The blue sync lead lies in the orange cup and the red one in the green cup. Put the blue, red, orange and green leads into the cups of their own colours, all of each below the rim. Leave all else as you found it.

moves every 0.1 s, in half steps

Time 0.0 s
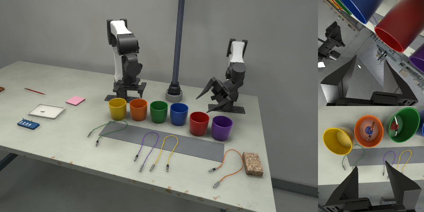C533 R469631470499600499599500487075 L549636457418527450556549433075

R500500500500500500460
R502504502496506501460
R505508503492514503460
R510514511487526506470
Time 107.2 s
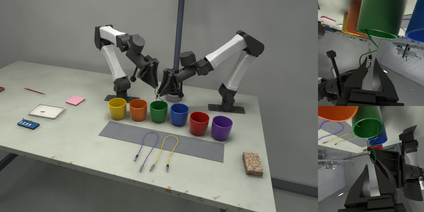C533 R495627480570559461552495585018 L501635478415530457544499410021

L481492493
L478492489496500503500
L478492491
hold
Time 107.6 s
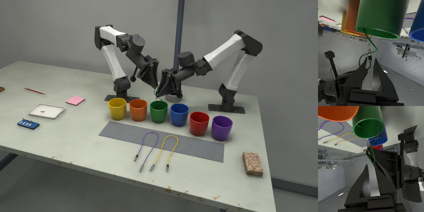C533 R495627480570560461552495585018 L499635477415530457545499411021

hold
R508492499497496494500
L492488499499502506485
hold
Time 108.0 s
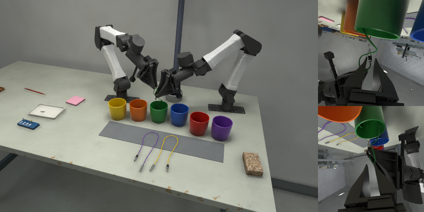C533 R494627480569560460553496585018 L498635477415530457545498411014

L494488499
hold
hold
R503490508502496498500 L494490499499500504497
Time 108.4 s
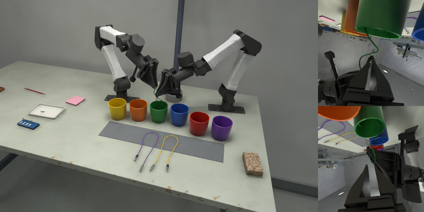C533 R495627480570559460552496585018 L498635477415530457544499410008

R500482512504496499500
R496474515
R496468515
R496468515
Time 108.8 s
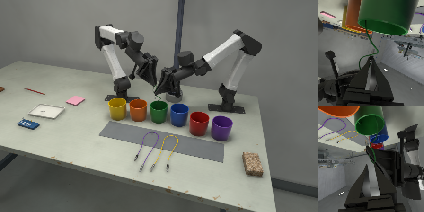C533 R494624480569560460553496585018 L497632477413526458543500410008

R496472515
R500478514 L509516495499498492500
hold
hold
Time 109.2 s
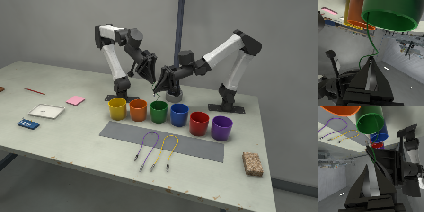C533 R492622481568561460553496584018 L495630477412523459542501409008

hold
R500490514502498498500 L517530490500494486500
R493486519502502500500 L518532487502492486500
R492480525502504500500 L524540484501490482500
R492476531 L532552481503488475500
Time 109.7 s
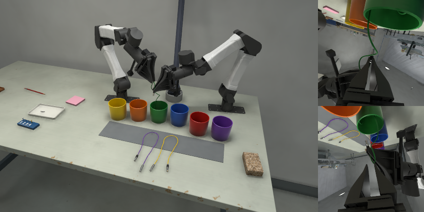C533 R491620482567561459554498584018 L495629478411521460541502409008

R493474535506504499500 L539568478504486469500
R496472539506502497500 L547582475505482463500
R496470543 L554594470506480457500
R498472543 L561604463505476451500
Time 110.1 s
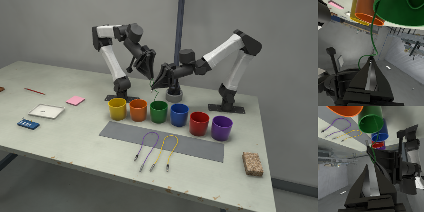C533 R489618484564563456556502583017 L493627480408518464537505407008

R504476540 L565610458
hold
hold
hold
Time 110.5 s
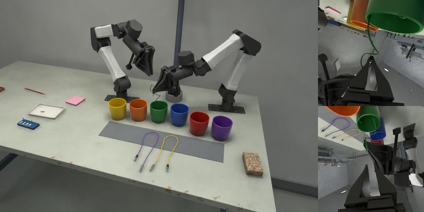C533 R488615487565562456556500583018 L497635477413529459543503410008

hold
hold
L511512494
R501500506504500499500
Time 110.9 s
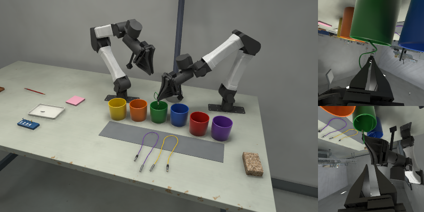C533 R489614488566562458555498583018 L500640475418536455547498412008

hold
R495502505504502499532 L506508497499498494500
R467512499506506499500 L506508501505500489500
R438520489508514501500 L507512503510500484500
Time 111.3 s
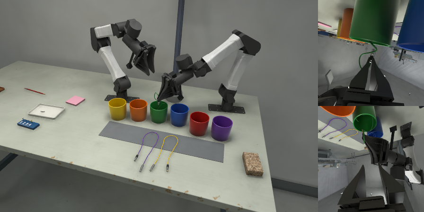C533 R488614488566562456557498582048 L501640475419538455547498412008

R406526477510522501500 L509518505516502473500
R391526471512524500500 L514530510521502465500
R385526470512522500500 L518540514526504456500
R387528472512520498500 L525550519527506450500
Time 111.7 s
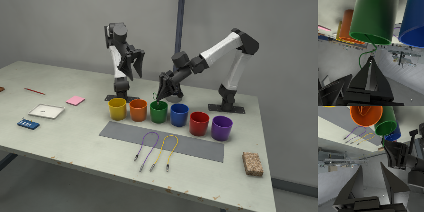C533 R471618480554564446574495567050 L500640474423547458547498412008

R389530472512520498500 L529556520528506445500
R388534468510520499500 L531560522528506445500
R387536456508522501500 L531566522528506445500
R383538446505524505500 L529570522528504445500
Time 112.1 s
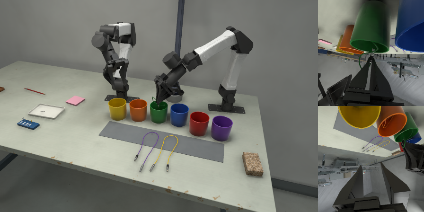C533 R451623473543569442585490552050 L500645475434567466544498410008

R380536437503528506500 L525576523527504450500
R379532431501530506500 L521576521526502454500
R387524433499528506500 L517570520523502460500
R405516445497524507500 L512558514519500467500
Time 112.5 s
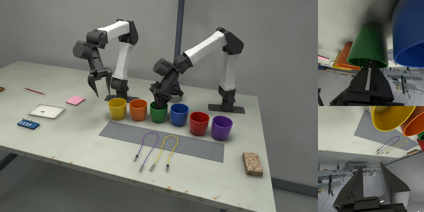C533 R434630465533573440593487535050 L501655477450583475542498409008

R436506461
R462500475 L509522509
hold
R492494489494498501500
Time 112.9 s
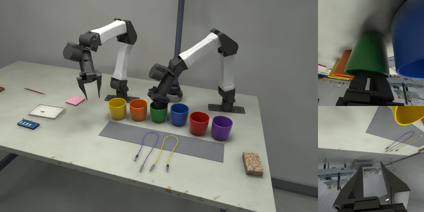C533 R427631461527574438595490529050 L502660478457588479542499409008

hold
L503502504504498499510
R497496494
hold
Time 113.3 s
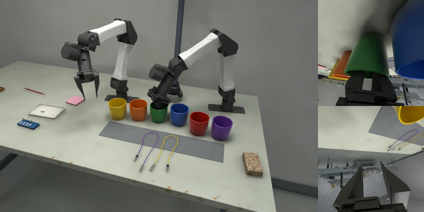C533 R427631461527574438595490529050 L502660478458588480542499409018

hold
L503500504
L508484503500498498500
L516464502496496499500
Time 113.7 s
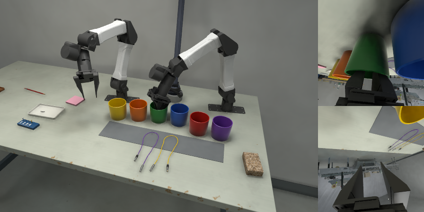C533 R426631461527574438595490529050 L502660478458588480542499409018

L523440505494496501500
L529426508494496503500
L532426514494496503500
L535432517496498503500
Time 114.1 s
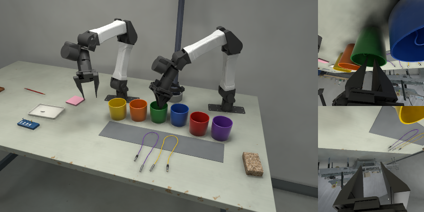C533 R426631461527574438595490529050 L504650479454586477542498409018

L530452514496498501500
hold
L517490504
hold
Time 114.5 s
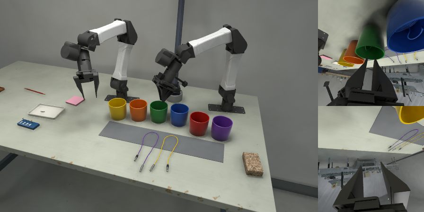C533 R426631461527574438595490529050 L507644481453585476542497409018

L510498499500496498532
L527498488500492498500
L551498476500486498500
L581496462499482496500
